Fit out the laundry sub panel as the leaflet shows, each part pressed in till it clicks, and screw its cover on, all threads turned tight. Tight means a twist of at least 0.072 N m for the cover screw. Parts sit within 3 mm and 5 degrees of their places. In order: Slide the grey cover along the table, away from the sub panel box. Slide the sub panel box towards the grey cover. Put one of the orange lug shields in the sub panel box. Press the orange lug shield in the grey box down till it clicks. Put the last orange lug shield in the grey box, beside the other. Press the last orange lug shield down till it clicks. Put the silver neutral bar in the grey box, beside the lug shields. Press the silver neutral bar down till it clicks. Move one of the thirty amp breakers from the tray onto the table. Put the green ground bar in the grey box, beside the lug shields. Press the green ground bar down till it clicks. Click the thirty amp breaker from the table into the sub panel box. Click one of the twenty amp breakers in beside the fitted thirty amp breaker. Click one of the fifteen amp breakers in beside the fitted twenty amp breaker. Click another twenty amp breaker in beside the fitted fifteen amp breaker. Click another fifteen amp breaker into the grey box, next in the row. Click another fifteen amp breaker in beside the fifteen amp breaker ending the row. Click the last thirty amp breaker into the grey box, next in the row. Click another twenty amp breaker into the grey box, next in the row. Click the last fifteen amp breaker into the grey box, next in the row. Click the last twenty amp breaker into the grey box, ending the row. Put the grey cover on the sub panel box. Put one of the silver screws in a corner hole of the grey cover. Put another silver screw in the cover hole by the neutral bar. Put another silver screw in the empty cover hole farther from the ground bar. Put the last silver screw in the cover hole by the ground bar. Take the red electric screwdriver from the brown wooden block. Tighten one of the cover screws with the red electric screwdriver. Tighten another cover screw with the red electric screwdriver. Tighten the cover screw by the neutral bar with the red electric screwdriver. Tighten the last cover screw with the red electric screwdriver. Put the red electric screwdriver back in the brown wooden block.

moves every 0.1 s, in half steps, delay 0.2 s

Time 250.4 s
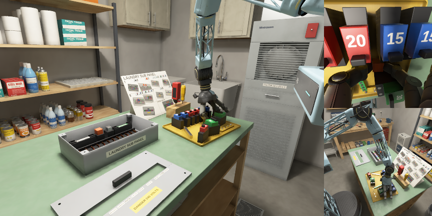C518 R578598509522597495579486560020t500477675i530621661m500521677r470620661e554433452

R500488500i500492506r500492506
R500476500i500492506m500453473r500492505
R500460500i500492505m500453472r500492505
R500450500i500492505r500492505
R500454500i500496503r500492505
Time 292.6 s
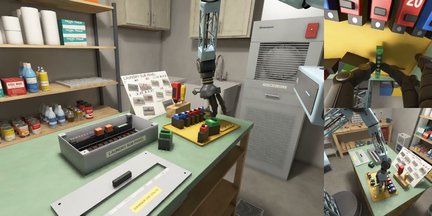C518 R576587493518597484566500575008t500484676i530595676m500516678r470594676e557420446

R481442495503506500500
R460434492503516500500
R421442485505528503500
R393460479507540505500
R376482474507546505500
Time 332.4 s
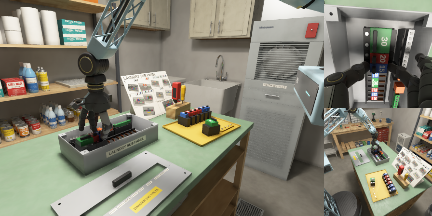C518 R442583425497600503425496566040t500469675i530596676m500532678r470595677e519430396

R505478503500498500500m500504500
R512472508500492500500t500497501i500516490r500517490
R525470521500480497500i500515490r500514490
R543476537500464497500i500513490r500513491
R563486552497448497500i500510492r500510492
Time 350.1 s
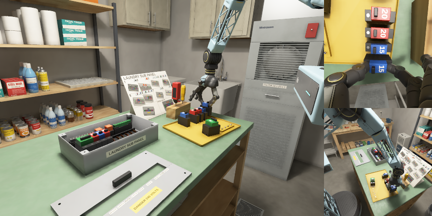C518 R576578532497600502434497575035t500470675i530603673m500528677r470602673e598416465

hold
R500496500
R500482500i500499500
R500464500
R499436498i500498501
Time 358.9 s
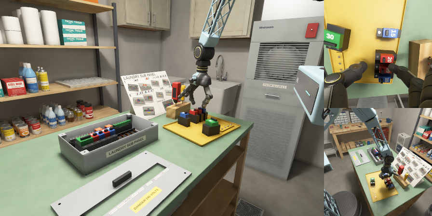C518 R562573512497600502433497574050t500462676i530622659m500536678r470623658e591407456

R521516542
R510516518503502500500
R501510504
hold
R500500500
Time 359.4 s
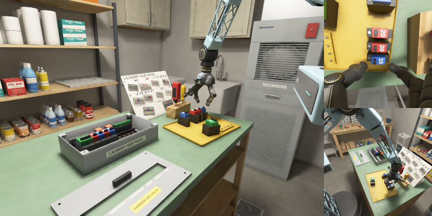C518 R569576525497600502434497575050t500462676i530622659m500536678r470623658e594413462

hold
hold
R500512500
R500526500
R500540500
R498542501
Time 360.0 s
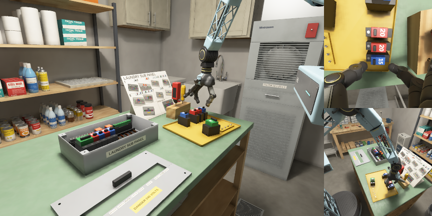C518 R569578525498600503434496575050t500462676i530622659m500536678r470623658e594414463

R500534500
R500520500
hold
hold
hold
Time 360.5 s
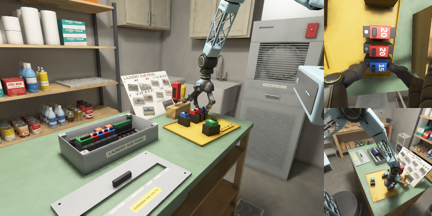C518 R569586526498600503434496575050t500462676i530622659m500536678r470623658e593419466

Rt500503500i500502498m500497500
Rt500507500m500493500
Rt500506500m500495500
Rm500495500
Rt500504500m500501500
Rt500506499m500490498r500501499
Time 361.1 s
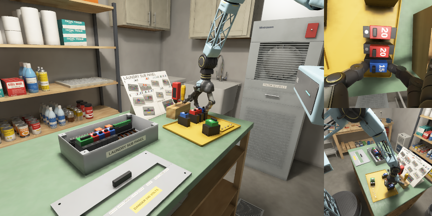C518 R569586525497600503434496575040t500467676i530621660m500531678r470623658e593419466

Rt500519494i500499500m500470489r500498502
Rt500530488i500496503m500453477r500494505
R500492500t500532486i500493506m500452475r500491507
R500476500t500532487i500494505m500454477r500490507
R500464500t500530488i500495503m500456479r500493505
R500460500t500529489i500496503m500457480
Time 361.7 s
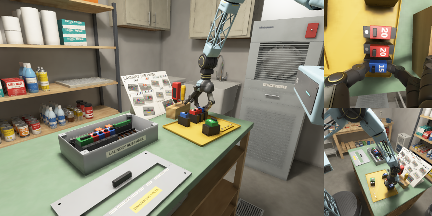C518 R569583525498600503434496575035t500470675i530612667m500528677r470609669e593418465

R498470501t500528489i500498502m500458480r500501499
R500484500t500527490m500459481
Rr500502498
Ri500498501
Ri500496502m500459482
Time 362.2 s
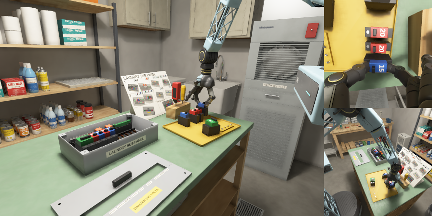C518 R569578526497600503434496575035t500470675i530608670m500528677r470603673e594414463

R500496500m500460482
R500484500i500496502
R500464500i500495502
R499438498500498500500
R497420493t500526490i500495502
R481426461i500495502
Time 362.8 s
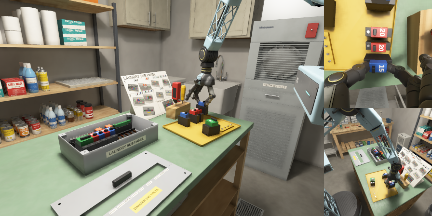C518 R569572526497600503434496575035t500470675i530600674m500528677r470602674e595409460

R465446425
R447474396499498498500
R436488390499496498500
R419498401
R402500417500496500500
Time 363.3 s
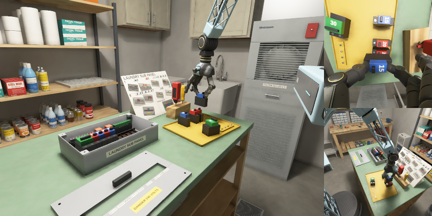C518 R561560510498600503433496574035t500470675i530596676m500528677r470602674e590397446

R390500427
R386500430499496498500
R386498430497496500500
R386498430498496501500
R388498432
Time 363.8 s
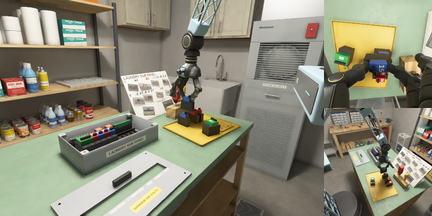C518 R535560490498600503431497572035t500470675i530595676m500528677r470602674e573396435

R388498432501496502500
R388500432
R389500430500496500500e443516459
R389500430500496500500e444518460
R386498430
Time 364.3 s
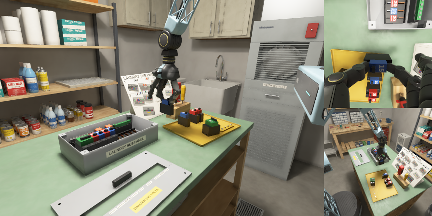C518 R507560472498600503429496570035t500470675i530595676m500528677r470602674e557398423

R386498430501496502500
R386500430501496502500
R389498430500496500500
R390500432498496501500
R392510433500496503500
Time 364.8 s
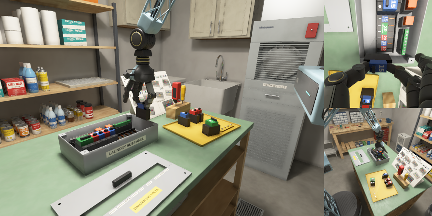C518 R475560453498600503426497568035t500470675i530595676m500528677r470602674e543405412

R402524440
R437546461501498502500
R475564485
R500558500
R503538503
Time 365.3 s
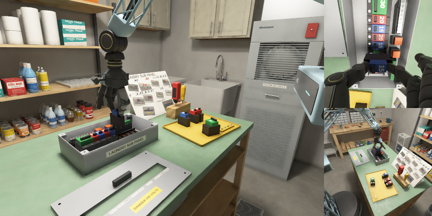C518 R456567441498600503425496566035t500470675i530595676m500528677r470602674e530416406

R502516499
R502506499
hold
hold
hold
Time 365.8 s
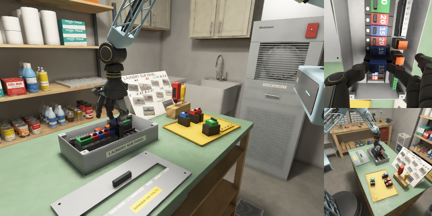C518 R456574441497600503425496566035t500470675i530595676m500528677r470602674e528419407

R496510495
R494520492
R495528491
R495524494
R499520496
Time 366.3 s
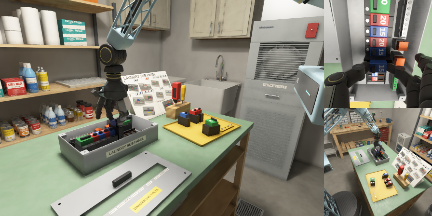C518 R455577440497600503425496566035t500470675i530595676m500528677r470602674e527422407

R499516498
R500514500500502500500
R500514500
R500514500
R500516500
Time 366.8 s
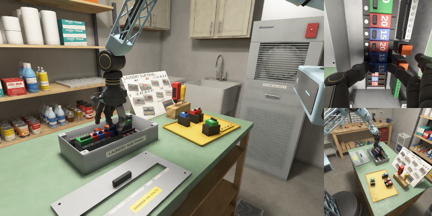C518 R454582440497600503425496567035t500470675i530595676m500528677r470602674e525425407

R500518500
R500522500
R500522500t500527490m500458481
Rt500528489m500457480
Rt500530489m500456479
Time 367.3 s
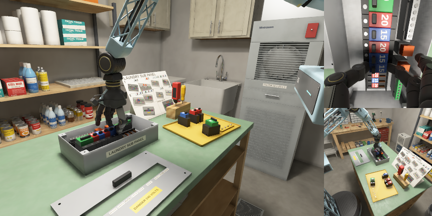C518 R454583440497600503426496567035t500470675i530595676m500528677r470602674e524426407

R500520500t500530488
Rm500455478
R500518500t500516495m500476492r500503498
R500510500t500499500m500499500r500501500
R500504500m500500501
R500500500m500501500
R502498499t500499500r500501499
R500496500i500502499m500501500r500501500
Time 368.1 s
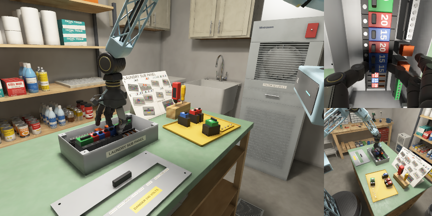C518 R454583440497600503426496567039t500468675i530595676m500530678r470602674e524426407

R500492500t500495500i500507497m500505500r500505497
R500486500t500492501i500518490m500507500r500513491
R503478500499498498500t500495501i500515492m500504500r500509494
R507470502i500516490r500511492
R525468508500492500500i500512491r500505496
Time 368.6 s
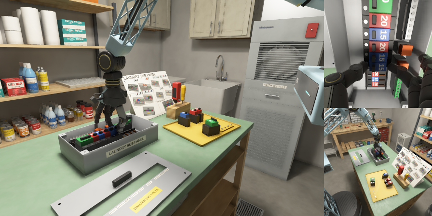C518 R455581439497600503425496566051t500462676i530609669m500536678r470610669e525424407

R555476514500484500500i500510492r500510492
R587486525500476500500i500507494r500509492
R609494535499468498500i500505496r500510492
R620498537499464498500r500505496
R624500536499464498500r500505496
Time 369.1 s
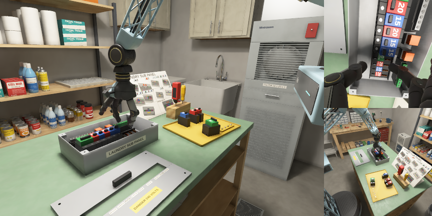C518 R470575444497600502416496553051t500461676i530623658m500536678r470619662e535414413

R625498533499464498500r500504496
R624498536499464498500
R624500536499464498500
R624500538499464498500r500504496
R624500536499464498500
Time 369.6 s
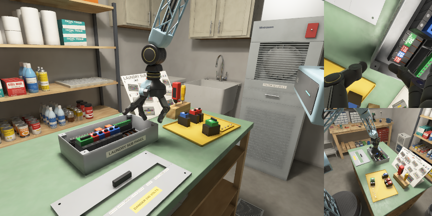C518 R501575453497600501403497523051t500461676i530624657m500536678r470621660e553405426

R624498536499466498500
R624500536499466498500
R623498537500464500500
R621500535500464500500
R624500536499464498500
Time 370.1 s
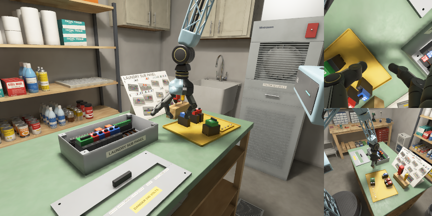C518 R536575463496600500401497488051t500461676i530624657m500536678r470621660e573399439

R621498535499466498500
R619498535500466500500
R608500531500470500500
R590502525500474500500
R561506518499482498500
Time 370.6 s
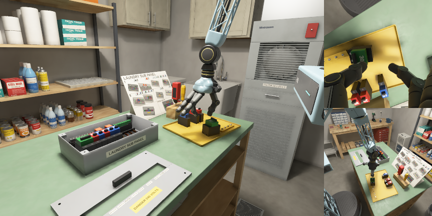C518 R563575470497600499408497462051t500461676i530624657m500536678r470621660e597397449

R534508511499490498500
R514508504500496500500
hold
hold
R500500500
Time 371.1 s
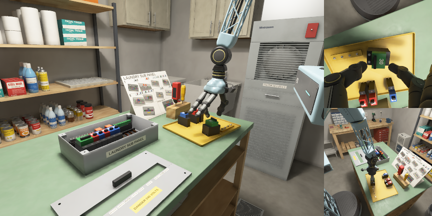C518 R572576473497600498412496453051t500461676i530624657m500536678r470621660e605398452

hold
R500502500
R497512500
R494524499
R494538499
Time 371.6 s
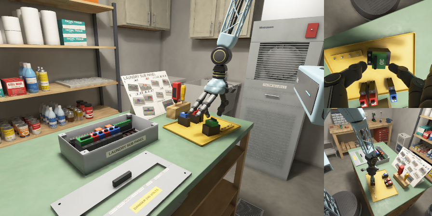C518 R572577473497600499412496453051t500461676i530624657m500536678r470621660e604398452

R497544500
R499536498
R500522500
hold
R500502500
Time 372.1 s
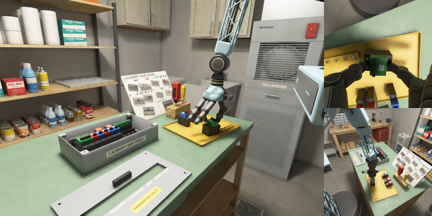C518 R571586473497600498412496453051t500461676i530624657m500536678r470621660e597405457

hold
Rt500502500m500499500r500504497
Rt500505500m500495500
Rt500509500m500492500
Rt500505500m500495500
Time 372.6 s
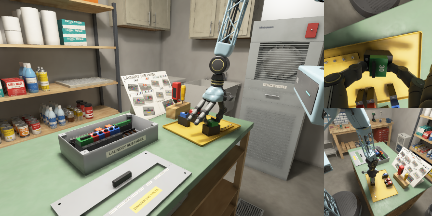C518 R571586473497600498412496453049t500463676i530624657m500535678r470623658e597405457

Rt500505500m500495500
Rt500501500m500499500
Rt500513496i500498501m500480494r500497503
Rt500525491i500495504m500462484r500493506
R500498500t500533485i500492507m500451474
R500484500t500531487i500492506m500454477r500492506
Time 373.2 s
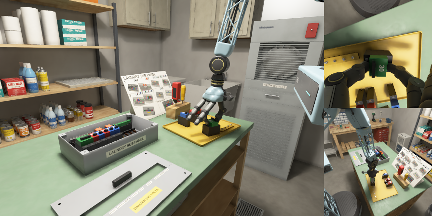C518 R571586473497600498412496453036t500469675i530622659m500529678r470623659e597405457

R500468500t500530488i500492506m500455478r500492506
R500460500t500529489i500491507m500457479r500492506
R502462499t500528489i500496503m500458480r500492505
R500476500m500458481r500492505
Rt500527490m500459481r500492505
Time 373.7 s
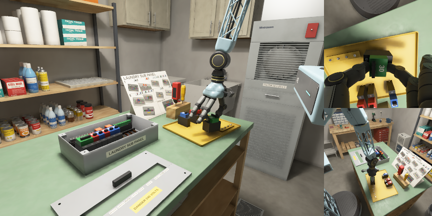C518 R571580473497600499412497453035t500470675i530608670m500528678r470611668e601400453

Ri500499500r500492505
Rr500492504
Rr500495502
R500490500i500496502m500460482r500497501
R499474498t500526490i500493504r500496501
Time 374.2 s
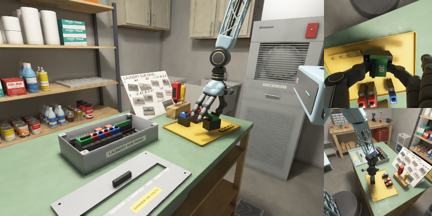C518 R571579473497600499412496453035t500470675i530607670m500528678r470599675e602399453

R493452498500504500500
R481430495500506500500i500494503r500497501
R456426490499514498500
R420434480499526498500
R392456475500534500500i500497501
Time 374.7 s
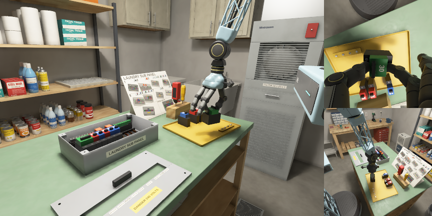C518 R567566472497600499409497458035t500470675i530599675m500528678r470595676e606391445

R380478473500536500500
R382494472500536500500
R380498473500538500500i500498501
R378498470500538500500e415516471
R374498468501538502500e415518468
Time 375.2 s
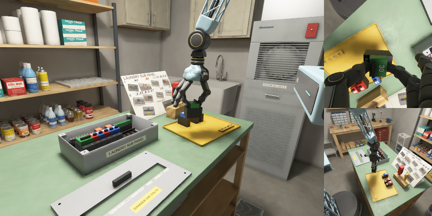C518 R535561465497600500400497492035t500470675i530595676m500528678r470594676e587390436

R374498471501538502500e414520464
R372498470501540502500e412524461
R372498470501540502500e415526458
R372498470501540502500e416530457
R372498470501540502500e419532458
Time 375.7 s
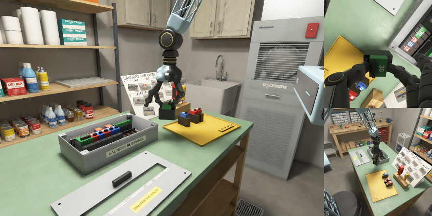C518 R506561458497600501403497523035t500470675i530594677m500528678r470594676e565395427

R371498471503540500500e421536456
R372502470503538500500e421542456
R375516470501538502500
R389532474503534503500
R421550482503524503500
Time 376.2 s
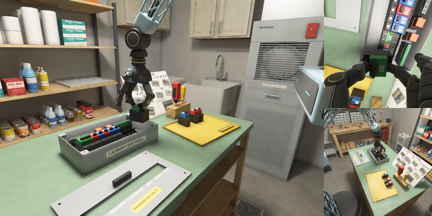C518 R471563450498600502419497558035t500470675i530594677m500528678r470594676e544406417

R456556490503514503500
R485548497
R498530501
R503514500
hold
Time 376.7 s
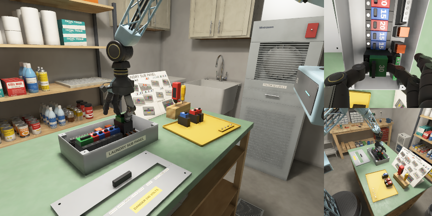C518 R462574448498600504425496566035t500470675i530594677m500528678r470594676e533417414

hold
hold
R497510497
R494522492
R494528492
R496524495
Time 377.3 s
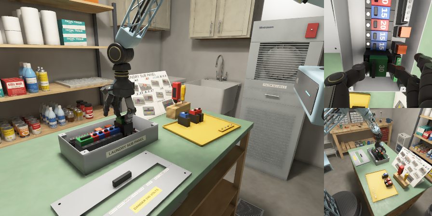C518 R462575448497600504424495565035t500470675i530594677m500528678r470594676e532419414

R499518498
R499516498
R499514498
R500514500
R500512500
